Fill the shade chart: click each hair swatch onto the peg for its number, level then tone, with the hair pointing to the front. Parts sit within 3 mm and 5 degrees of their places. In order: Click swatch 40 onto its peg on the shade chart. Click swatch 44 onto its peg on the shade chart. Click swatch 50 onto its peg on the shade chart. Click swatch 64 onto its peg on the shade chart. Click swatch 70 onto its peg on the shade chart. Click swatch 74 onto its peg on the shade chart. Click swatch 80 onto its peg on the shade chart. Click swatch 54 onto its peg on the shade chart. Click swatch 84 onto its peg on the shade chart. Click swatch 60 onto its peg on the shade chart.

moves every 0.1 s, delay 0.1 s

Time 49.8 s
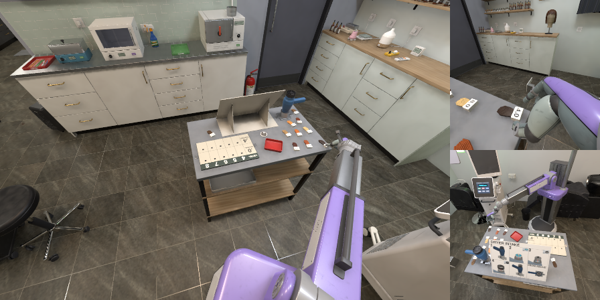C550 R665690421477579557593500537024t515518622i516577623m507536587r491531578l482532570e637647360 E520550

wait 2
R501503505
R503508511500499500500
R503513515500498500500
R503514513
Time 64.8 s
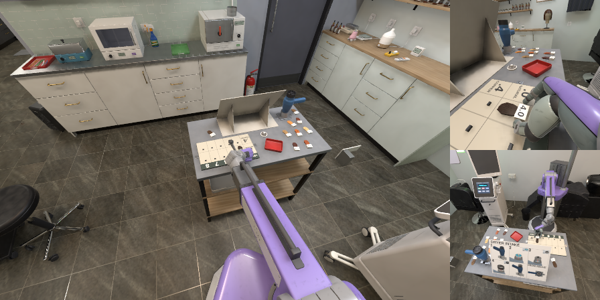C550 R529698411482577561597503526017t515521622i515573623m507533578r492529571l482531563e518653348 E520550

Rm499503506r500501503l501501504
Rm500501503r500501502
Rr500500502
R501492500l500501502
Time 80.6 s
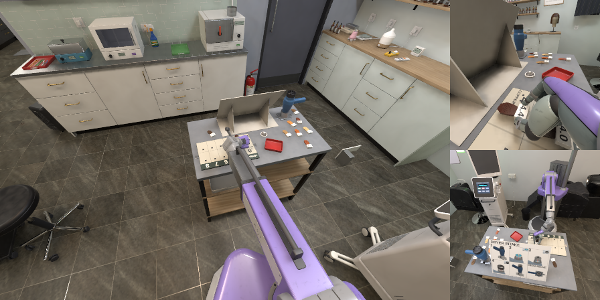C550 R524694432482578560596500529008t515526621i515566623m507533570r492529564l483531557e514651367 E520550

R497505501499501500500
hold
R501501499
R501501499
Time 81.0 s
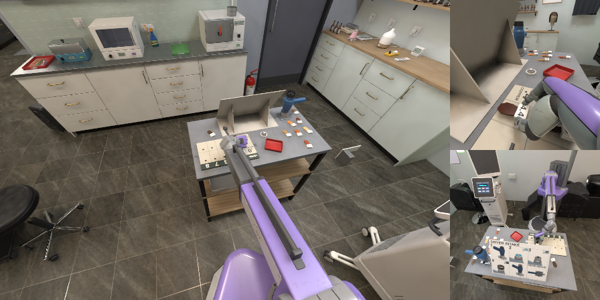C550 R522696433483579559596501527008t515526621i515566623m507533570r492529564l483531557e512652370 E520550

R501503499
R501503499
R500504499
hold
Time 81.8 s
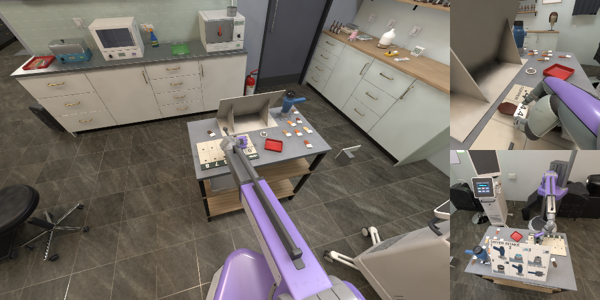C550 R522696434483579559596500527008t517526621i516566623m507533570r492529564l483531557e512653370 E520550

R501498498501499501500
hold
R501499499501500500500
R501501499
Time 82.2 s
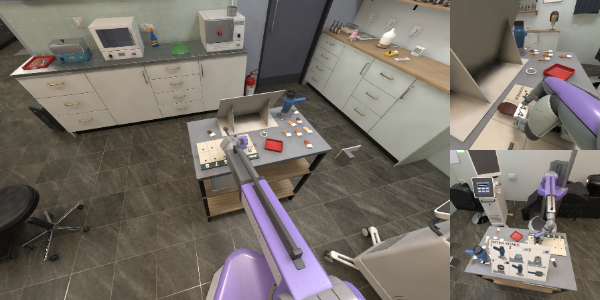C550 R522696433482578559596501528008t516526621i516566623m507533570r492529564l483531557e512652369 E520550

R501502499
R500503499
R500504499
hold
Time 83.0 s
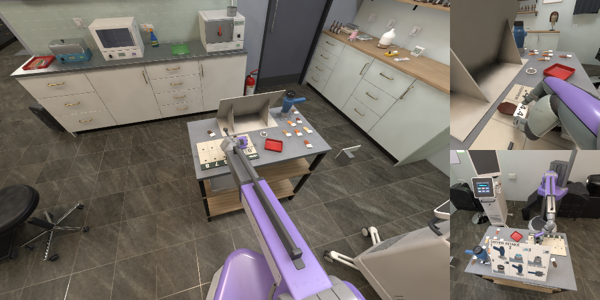C550 R522696433482578560596501528008t517526621i516566623m507533570r492529564l483531557e512653369 E520550

R511489488501499500500
R515493485
R515497485501499500500
R513499488
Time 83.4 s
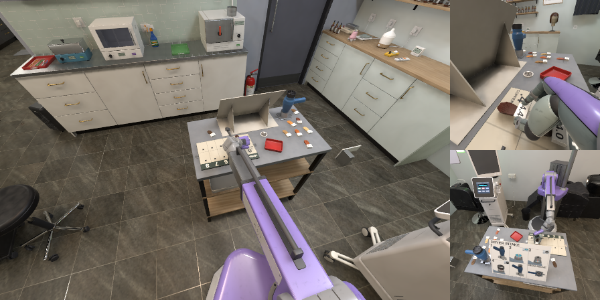C550 R526693429482578560596500529008t517526621i516566623m507533570r492529564l483531557e516650365 E520550

R509499491
R505499494
hold
hold
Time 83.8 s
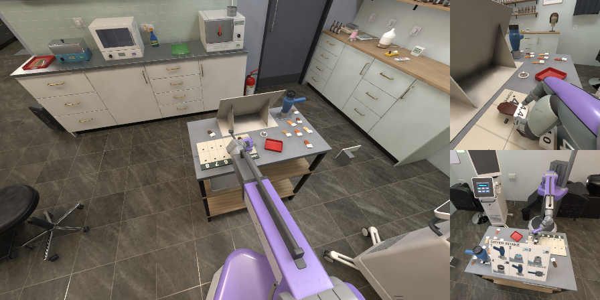C550 R529693426481577560595500530008t517526621i516566623m507533570r492529564l483531557e519650361 E520550

hold
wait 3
R495499505
R490499511499500500500
R487499514499500499500t503538482i508455478
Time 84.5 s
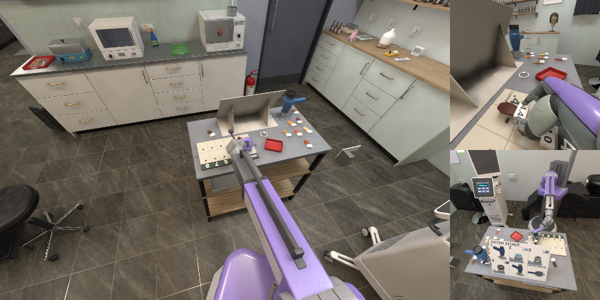C550 R528693427481577560596500530008t517526621i516566623m507533570r492529564l483531557e519650361 E520550

R487499514499500499500
R489501512499500499500
R492504509
R496506504499500499500
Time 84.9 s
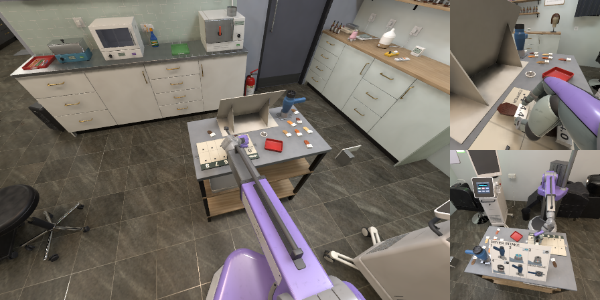C550 R523694433482579559596499530009t514526622i516566623m507533570r492529564l483531557e514650368 E520550

R499505501
R500503499
R500501499
R500501499
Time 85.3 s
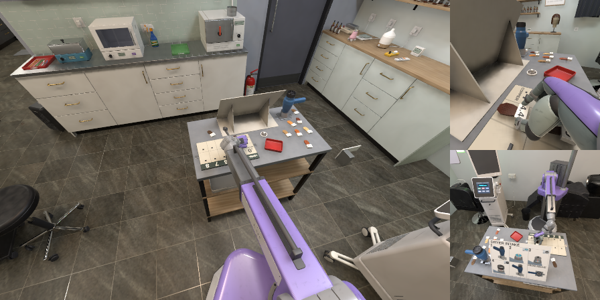C550 R523696433483579558596499530009t514526622i516566623m507533570r492529564l483531557e512652370 E520550

R501502499t507538481
R501503499
R501504499
hold
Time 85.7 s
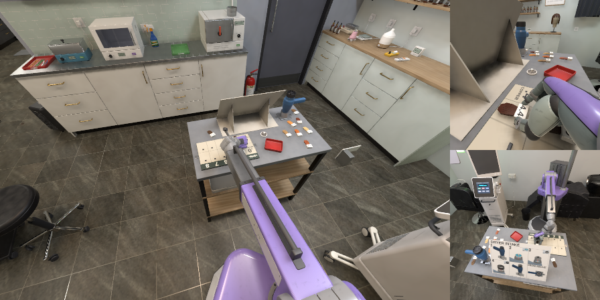C550 R523697433483579558596499530009t516526622i516566623m507533570r492529564l483531557e512653370 E520550

hold
hold
R500503500
R500506499
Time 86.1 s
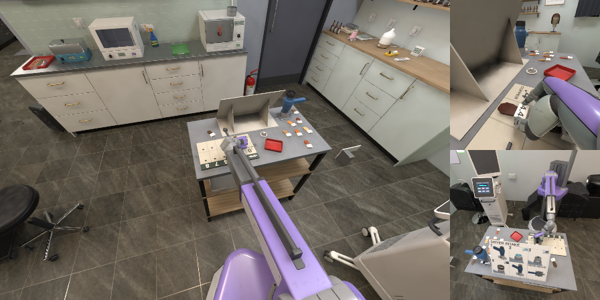C550 R523697433483579558596499529009t516526622i516566623m507533570r492529564l483531557e512654370 E520550

R500508499
R500509500
R500509500t502537482i508455479
R500509501
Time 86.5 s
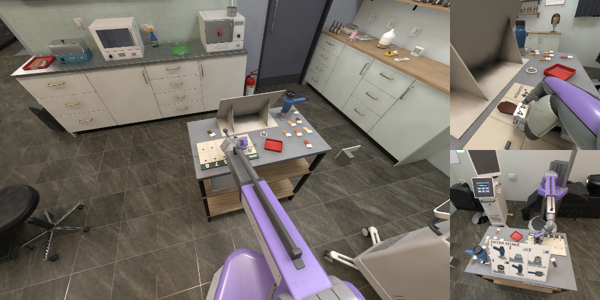C550 R523698433483579559595499530008t518527621i516566623m507533570r492529564l483531557e512655370 E520550

R500509501t502539480i507456479
R500508501
R500504501
R500500501
R500497501
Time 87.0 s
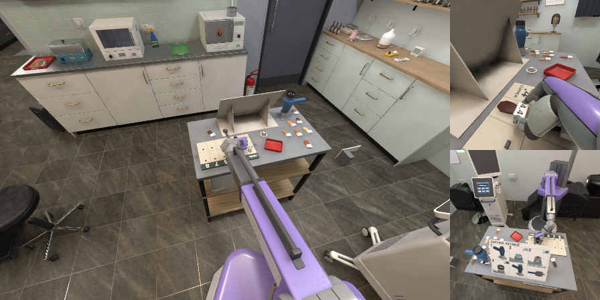C550 R523698433483579559595499530008t519527621i516567623m507533570r492529564l483531557e512655370 E520550

R500495501
hold
hold
hold
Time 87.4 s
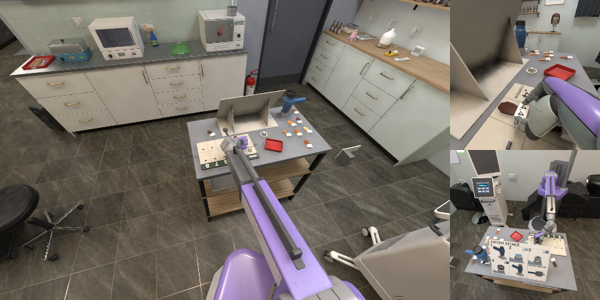C550 R523698433483580558596499529008t516527621i515567623m507533570r492529564l483531557e512654369 E520550

R501499499
Rt506539480
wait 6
Rt504529488i505467489
Rt501509497i501490498r500500499
Rt500499500i500501500r500500499l500500499
Rr499500500l500500499
Ri500501500r499500500l500500501
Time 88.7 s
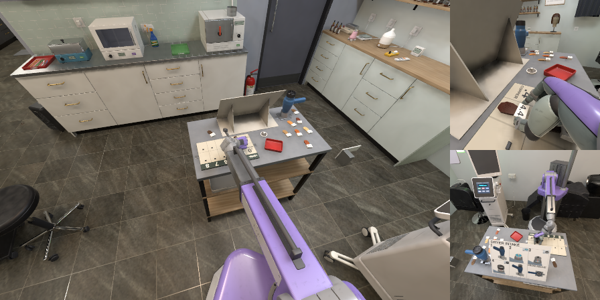C550 R523698433483579558596499530010t516525621i515568623m507533570r492529564l483531557e512654369 E520550

Rt500500499r500500501l500500501
Rt500498499i500503500r501500500
Rt500496500i500505500m500500503r500500503l500499504
Rt499497501i500504500m500501510r500500505l500500505
Rt499499501i500501500m500501507r499502509l500501509
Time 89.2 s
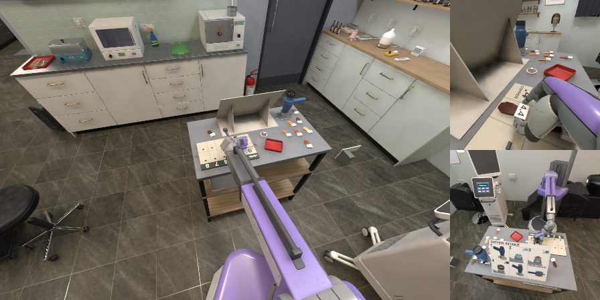C550 R523698433483579558596499530015t516522621i515572623m507533570r492529566l483531557e512654369 E520550

Rm499503510l500501505
Rt500501500m499502507r499502506l500500506
Rt500501500m499502507l500500505
Rm500501504r500501503l500501502
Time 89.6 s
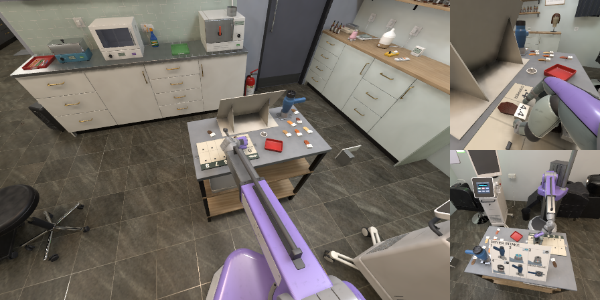C550 R523698433483579558596499530018t515521622i515573623m506535582r491530575l482531565e512654369 E520550

R500491499m500501503l500501502
R499479500500499500500l500501502
R487472503500495501500l500501503
R470472508500491501500t500499500i500501500
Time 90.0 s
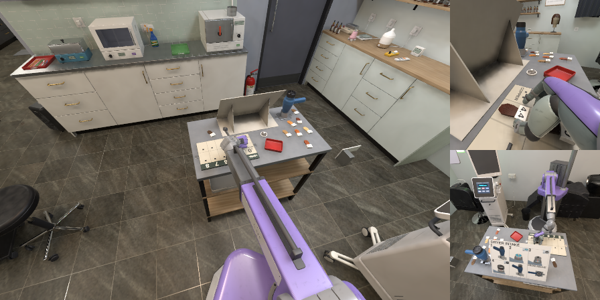C550 R523694433483580558595499530018t515522622i515573623m506536586r491531578l482532569e512651369 E520550

R455480512501489501500t500496500i500504500
R448488514501488500500
R446496514501487501500
R446499515500486501500
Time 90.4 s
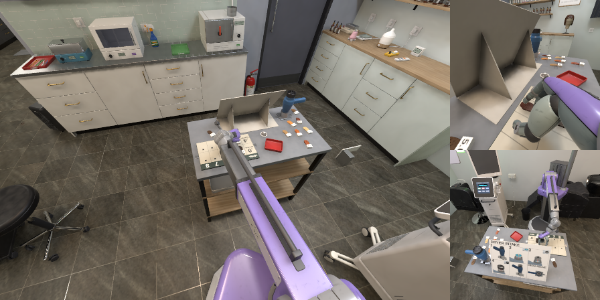C550 R507686437475579555591499543022t515519622i516576623m506536587r491532578l482532570e504644372 E520550

R451501513500488501500
R458502511501490501500
R470503507501494501500
R480504504
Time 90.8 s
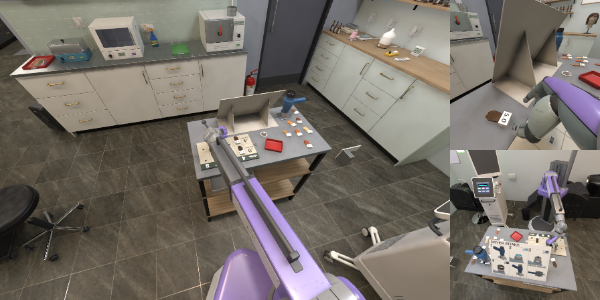C550 R487687443466579551583500556024t515518622i516577623m506536587r491532578l482532570e492645376 E520550

R489503502500499500500
hold
hold
R501499499
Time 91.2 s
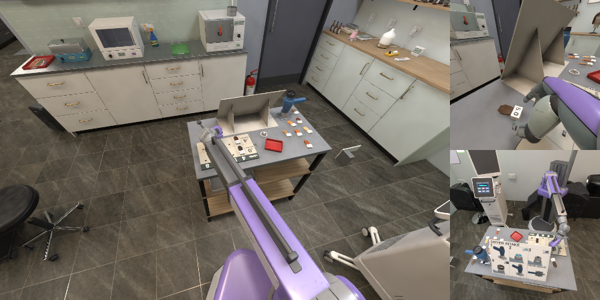C550 R481689444464579550581500559024t515518622i516577623m506536587r491532578l482532570e488647378 E520550

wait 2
R501500500
R501503506
R501508513
R500513517
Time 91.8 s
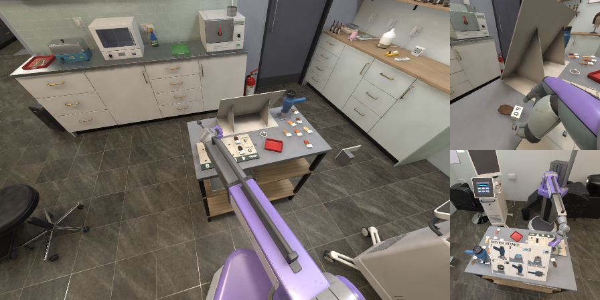C550 R481689445464579550581500559024t515518622i516577623m506536587r491532578l482532570e488647379 E520550

R500516516t500503500i500499500
R500517510500501500500t500504500i500497500
R501515504t500511498i500489499m500499498r500499497l501500498
R501511500t499501500i499498500m500501500r500500499l500500501
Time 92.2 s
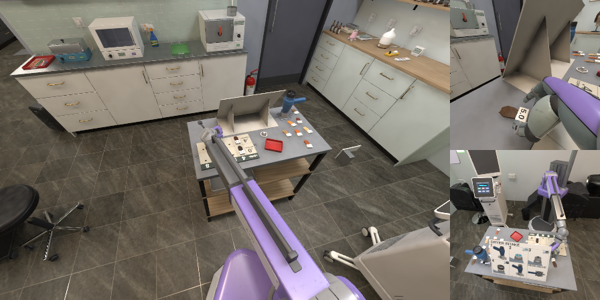C550 R481696452464579550581500558021t515520622i516576623m506536587r491532578l482532570e488653385 E520550

R501508499m500500501l500500501
R500504499r500500501
hold
Rt500499500
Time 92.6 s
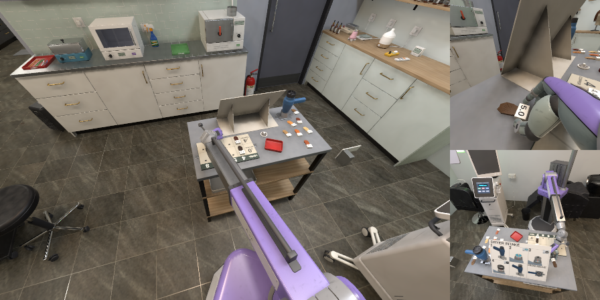C550 R481700452465579550582500558018t515522622i515573623m506536587r491532578l482532570e487657385 E520550

R501498499m500500499
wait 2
Rt500501500i500496500
Rt500505500i500493499
Rt500508500i500492499
Rt501511500
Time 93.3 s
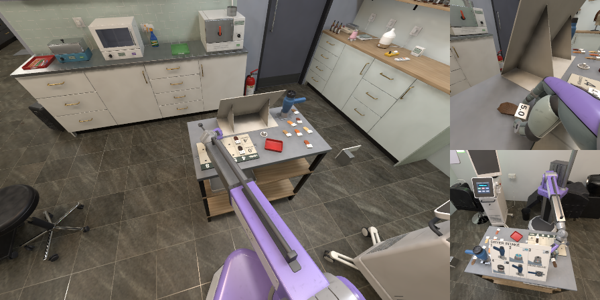C550 R481700452465579550582500558016t515523622i515570623m506536587r491532579l482532570e487656385 E520550

Rt501507498i501494499r500500499
Rt503521492i504476494m500499496r500499496l501500497
Rt504534483i507461485m500498496l502499496
Rt505538481i508458482m500498496r500499496
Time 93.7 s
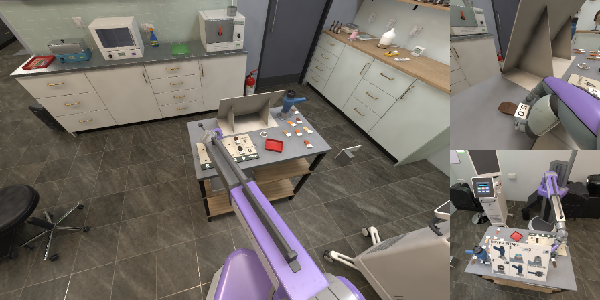C550 R481700452465579550582500558011t515526622i515568623m506536586r492531578l482532570e487656385 E520550

Rt505539480i507458481m500498496r500499496l502499496
Ri508458481m500498496r500499496l501499496
Rm500499496r500499496l501499496
Rm500499496r500499496l501499496
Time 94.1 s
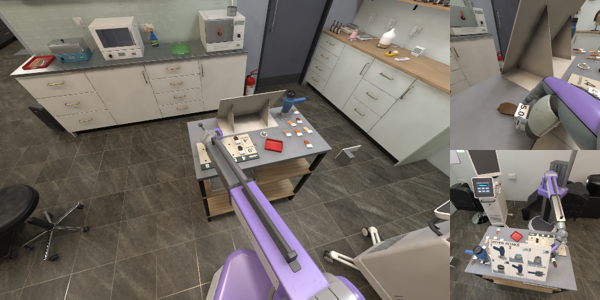C550 R481700452465579550582500558008t515528621i516568623m506534580r492530573l483531564e487656385 E520550

Rt505537481m500499496r500499496l501500497
Rm500499496r500499496l501500497
R501493499m500499496r500499496
R501483499m500499496r500499496l500501498
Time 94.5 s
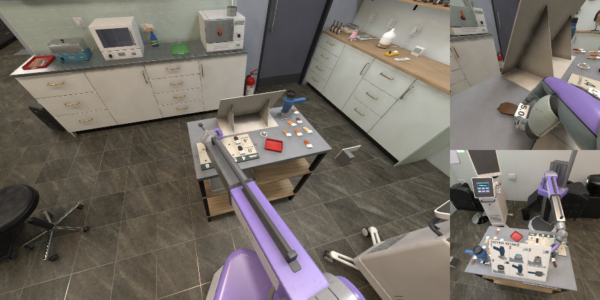C550 R481700452465579550582500558008t515528621i515568623m507532575r492529568l484530559e487656385 E520550

R506473492500503501500
R514467481500505501500m500500497r500500497l500501499
R522469469501507500500
R529478460501508500500
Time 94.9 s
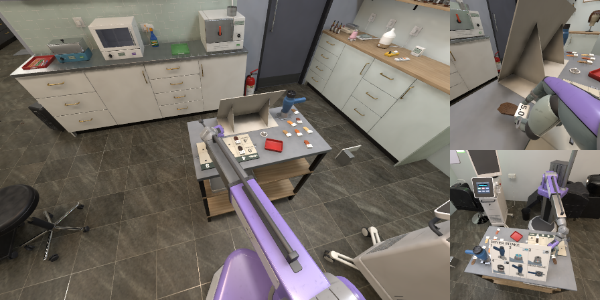C550 R484689447466579552584501554007t515528621i515568623m507532571r492528565l483531557e489649382 E520550

R532487456501509500500
R534493455500510500500r500501498
R535498454500510500500
R535501454500510500500
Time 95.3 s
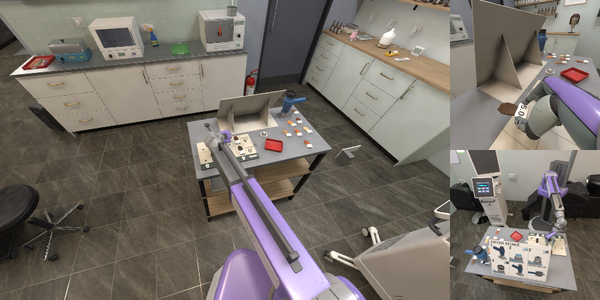C550 R497685431473578556590500543007t515528621i515568623m507532571r492529565l483531557e496643367 E520550

R534504455500509500500
R533508457500509500500
R528513463500508500500
R521518472500507499500
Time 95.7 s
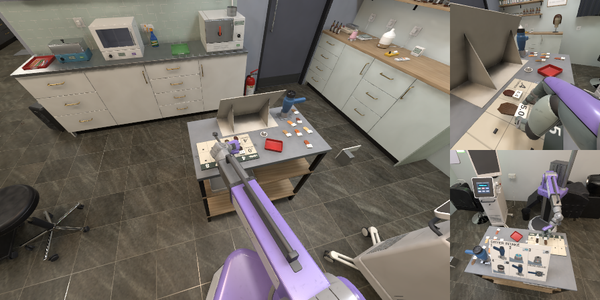C550 R510687414479578559595500532007t515528621i515568623m507532571r492529564l483531556e503644351 E520550

R513520483
R506518493500502500500
R503512498
R501505499
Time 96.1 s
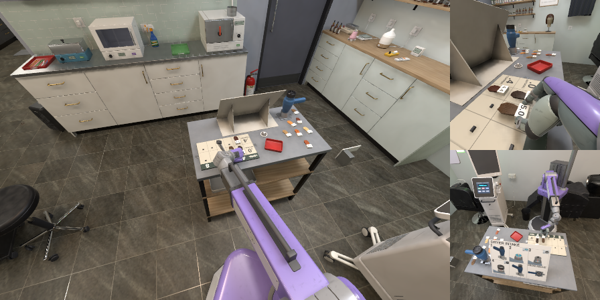C550 R514694408482577561596500528007t515528621i515568623m507532571r492529564l483531556e506650344 E520550

hold
R500499499499500500500
hold
hold
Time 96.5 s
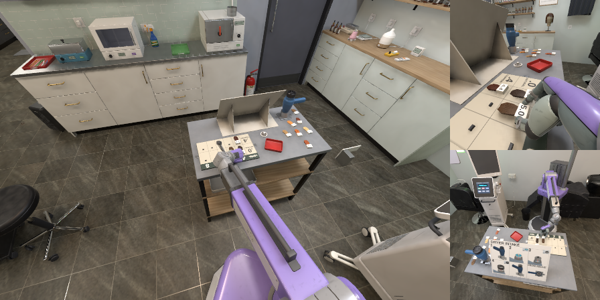C550 R514695408483578560596500528007t515528621i515568623m507532571r492529564l483531556e506651344 E520550

hold
R501500499
R501501499501499500500
R501502500
R501503500
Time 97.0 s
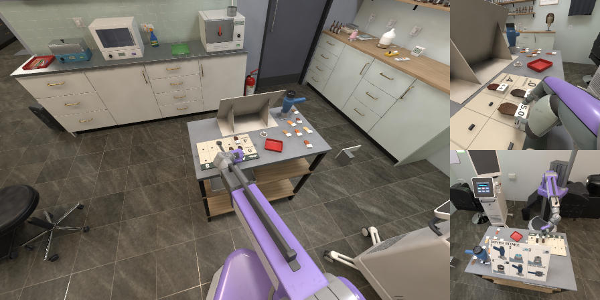C550 R514696408482578560596500528007t515528621i515568623m507532571r492529564l483531556e506652344 E520550

R501504499
R501504499
hold
hold
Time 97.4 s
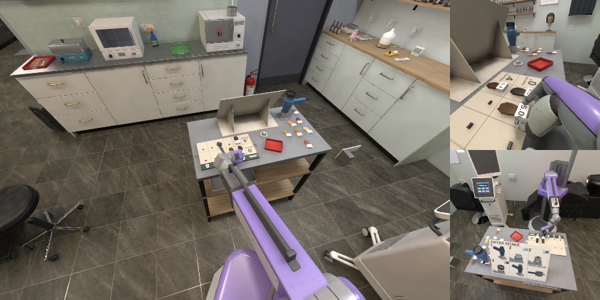C550 R514697408482578561596500528007t515528621i515568623m507532571r492529564l483531556e507653344 E520550

R500503500
R500505500
R500507500
R500508500
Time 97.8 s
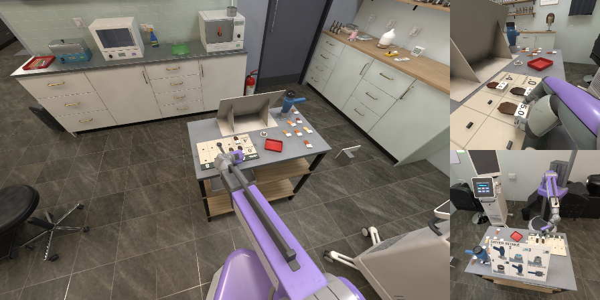C550 R514698408482577561596500528007t516528621i515568623m507532571r492529564l483531556e506654345 E520550

R500509500
R500509500t504537480
hold
R501507501
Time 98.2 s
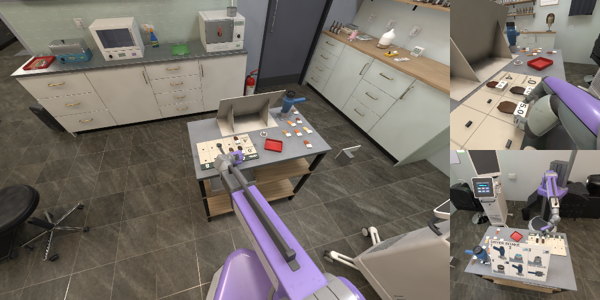C550 R514699408482577561596499529007t518529621i516568623m507532571r492529564l483531556e506655345 E520550

R501503501
R500499501
R500496501
R501494501
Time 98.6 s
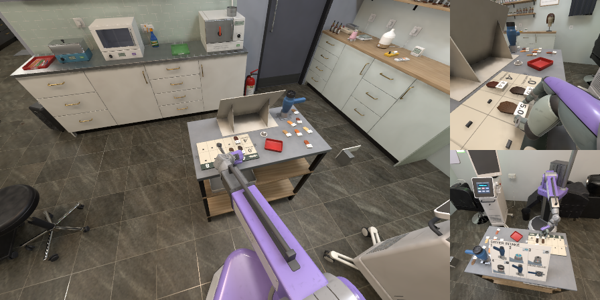C550 R514698408482578561596499529007t517528621i515568623m507532571r492529564l483531556e506654344 E520550

R501495500
hold
hold
R501499499
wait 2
